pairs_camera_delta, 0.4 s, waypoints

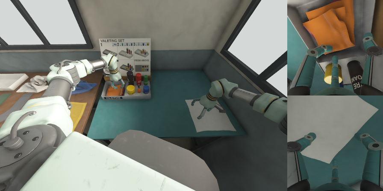R 406 107 689, 0 64 77, -100 4 -3, 109, tips 0 -63 147, 54 31 146, -54 31 147. L -217 -78 817, 0 64 77, -30 -73 61, 68, tips 0 85 146, 15 -8 147, -21 -12 146. Base. Head 22 50. Camera 654, 0 -64 -77

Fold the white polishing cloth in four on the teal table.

R: rotation rx=+0.0 ry=-0.1 rz=+0.1 grip=+1 thumb thumb_x=+0 thumb_y=+0 thumb_z=+0 index index_x=+0 index_y=+0 index_z=+0 middle middle_x=+0 middle_y=+0 middle_z=+0 | L: position x=-5 y=-19 z=-32 rotation rx=-0.1 ry=+0.0 rz=+0.0 grip=-1 thumb thumb_x=+0 thumb_y=+0 thumb_z=+0 index index_x=+0 index_y=+0 index_z=+0 middle middle_x=+0 middle_y=+0 middle_z=+0
